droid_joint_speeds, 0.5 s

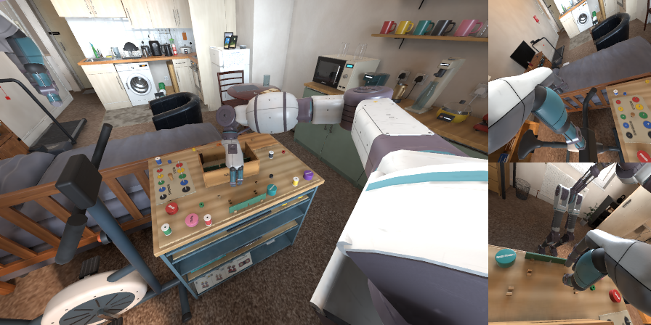R joints 107 72 -95 103 121 -91 -108, 532 -396 124, 0 0 -100, -73 69 0, 18, tips 21 38 154, 30 77 154, 6 77 155. L joints 108 11 -47 83 41 -109 47, 831 -41 491, 0 0 -100, -100 0 0, 119, tips 22 14 152, 30 -130 154, 6 -130 154. Torso joints 471. Camera 179 -62 621, 52 -56 -64, -73 -68 0

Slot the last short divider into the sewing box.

[-0.09, -0.06, -0.03, 0.29, -0.20, -0.08, -0.25, 0.85, 0.000, 0.000, 0.000, 0.000, 0.000, 0.000, 0.000, 0.000, 0.000, 0.00, 0.00, 0.00, 0.00, 0.00, 0.00, 0.00, 0.00, 0.000, 0.000, 0.000, 0.000, 0.000, 0.000, 0.000, 0.000, 0.000, 0.000]
